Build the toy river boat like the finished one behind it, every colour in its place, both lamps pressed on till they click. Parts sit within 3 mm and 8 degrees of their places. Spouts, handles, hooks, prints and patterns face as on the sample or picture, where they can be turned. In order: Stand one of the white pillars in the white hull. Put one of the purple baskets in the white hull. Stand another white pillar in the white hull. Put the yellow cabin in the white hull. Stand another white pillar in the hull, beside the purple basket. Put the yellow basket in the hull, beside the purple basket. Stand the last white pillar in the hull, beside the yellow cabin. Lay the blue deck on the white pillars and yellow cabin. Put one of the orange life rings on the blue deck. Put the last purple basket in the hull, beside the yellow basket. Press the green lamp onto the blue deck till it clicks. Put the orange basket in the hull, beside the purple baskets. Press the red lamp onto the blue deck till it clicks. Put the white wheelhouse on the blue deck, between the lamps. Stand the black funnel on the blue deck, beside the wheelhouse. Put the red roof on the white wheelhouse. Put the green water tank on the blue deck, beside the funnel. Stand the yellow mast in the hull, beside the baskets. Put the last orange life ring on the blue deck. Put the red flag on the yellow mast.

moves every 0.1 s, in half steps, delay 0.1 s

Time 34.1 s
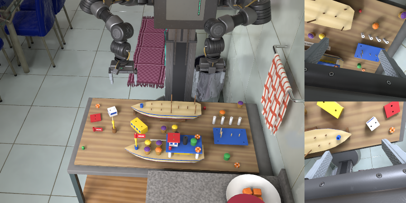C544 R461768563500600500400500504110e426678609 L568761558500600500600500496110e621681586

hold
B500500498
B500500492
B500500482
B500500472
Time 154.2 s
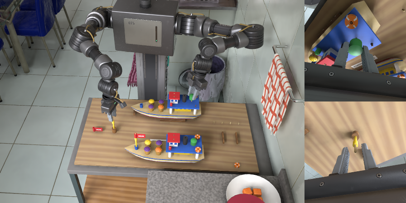C544 R446803532500600500463500407028e413715580 L550794563480597488554500416028e620715588

R500538500 L500510500
R500528500498500500472 L500514500
R500516500 L500516500
L500514500
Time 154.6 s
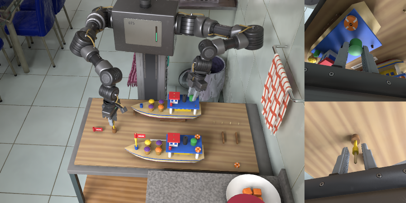C544 R446809532500600500463500407027e413719579 L550796563480597488554500416028e620716587

L500510500
L500508500
hold
hold
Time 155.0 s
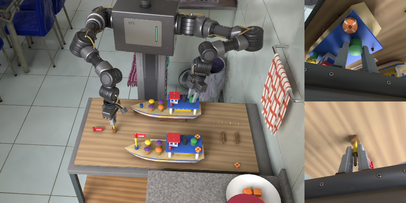C544 R446810532500600500463499407011e412719579 L550798563480597488554500416028e620717587

hold
R500500500 L500500502500500500510
hold
hold
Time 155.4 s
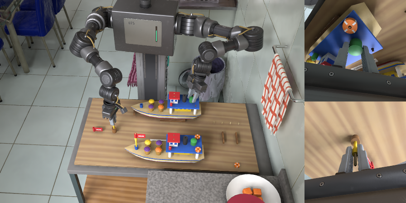C544 R446810532500600500463499407011e412719579 L550798563480597488554500416038e620717587

hold
R500488500 L500488498
R500466500 L500466498500496500500
R502442504500494498500 L510452479500488500500
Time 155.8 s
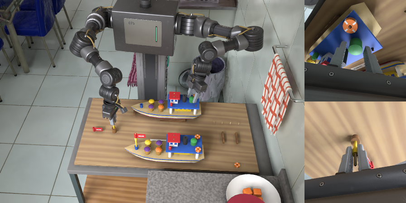C544 R446807532500600500463499407011e412718580 L550796563480597488555500416038e621716587

R507426510500482498500 L529450452498478498500
R517424519500472500500 L546466422498470496500e503486508
R532432532500464500500 L557488404498464498500e498494502
R545448545502462500500 L561510397498464498503
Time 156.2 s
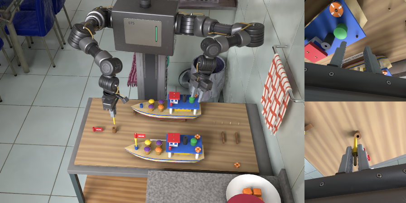C544 R450793535500600499480499402011e412707582 L557788550484597484569499428038e621713589

R554460552502460500500e511454515 L562522395496464498500
R558472558500460500500 L561526397494464498500
R561480562500460500500 L561530399494464498500
R561488564500460500500 L559534399492464499500
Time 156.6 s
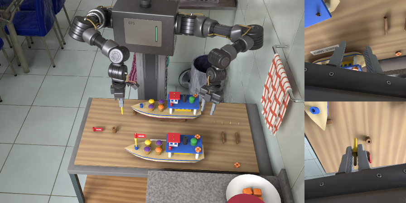C544 R459787545500600499504499400011e414701584 L568792531489597479583497445041e620715587

R563494562502460498500 L559538397492464501500
R563502562502460498500 L559540397492462501500
R561508562502460500500 L557540402492464501500e467520464
R556512558500462500500 L557542402492464501500e463522463
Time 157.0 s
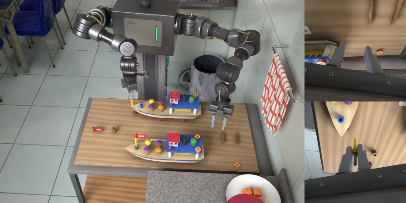C544 R474787559501600500535500406011e420698585 L581801509495596472595496470041e614721580

R548516549500468498500 L557546404490464503500e459530459
R537520537500474498500 L557548404490464503500e453534457
R524524524502480500500 L555552404488464503500
R513518513502488500500 L549550410490468503500
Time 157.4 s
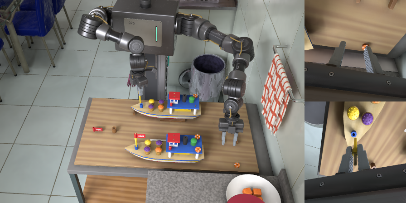C544 R481790567501600500551499414011e424698585 L591809492500594467600497491041e608725573

L544548423490472503500
L532540441492478503500
L521536460492482501500
L510524477494488500500
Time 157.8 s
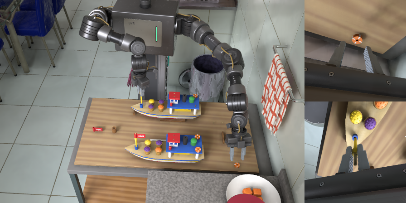C544 R482792568501600501554500416011e426700584 L599817478504593463600500510041e595735565

L505514492
hold
L500500500
hold
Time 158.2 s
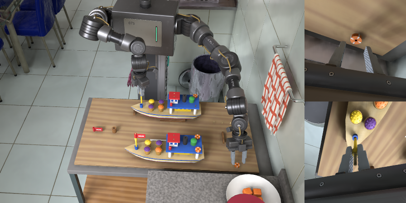C544 R482792568501600501554500416011e426700584 L600820476505592461599500513041e592739563

hold
R498504500 L498514500
R496508500 L498526498
R496510500 L500530500
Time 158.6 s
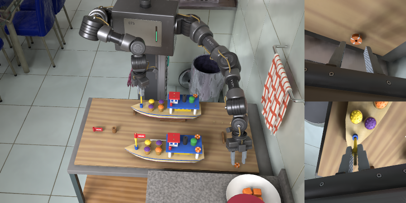C544 R482792568501600501554500416011e426700584 L600822476505592461599500513041e591739563

R498508500 L500522498500502500460
R500508500 L500512500
R500508500 L498502500500500500500
R500512500 L500498502
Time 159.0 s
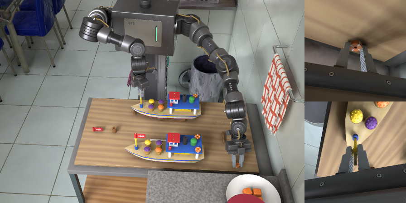C544 R482794568501600501554500416011e426701584 L600825476505592461599500513023e589743562

R500516500
R500518500e504504498
R500516500 L500500500
R500512502
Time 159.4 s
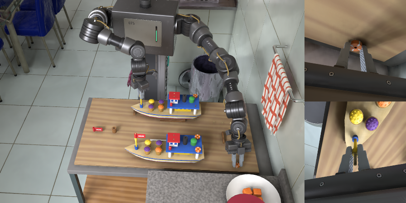C544 R482797567501600501554500416011e426703583 L600825476505592461599500513023e590743562

R500508502
R498504500
hold
hold
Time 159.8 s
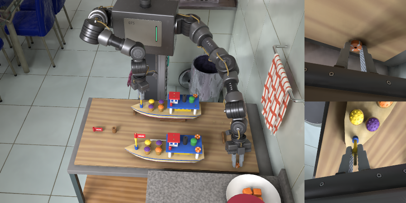C544 R482798568501600501554500416011e426703583 L600825476505592461599500513023e589743562

hold
R500500500498500500510
hold
hold
hold
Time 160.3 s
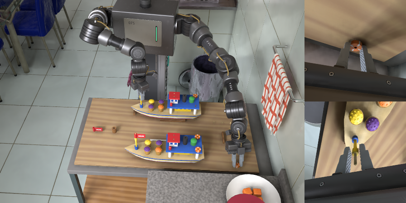C544 R482799567501600500554499416021e426703583 L600825476505592461599500513023e589743562

R500488502 L498494502500504500500
R500468502 L496484504500510500500
R496446500 L491476511500520500500
R492430497500502500500 L484472521500530500500
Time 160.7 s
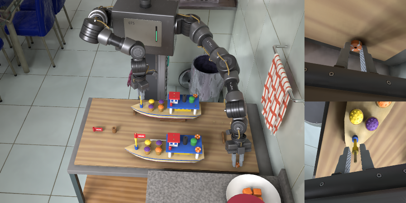C544 R482795567501600500554499416021e426700584 L600824476503592461600500509023e592740564

R469444484502508500500 L478474530500536500500
R437478467502516500500 L476474534500540502500
R412514452500522502500 L474478534500542502500
R404532447500526500500 L472480534502542500500
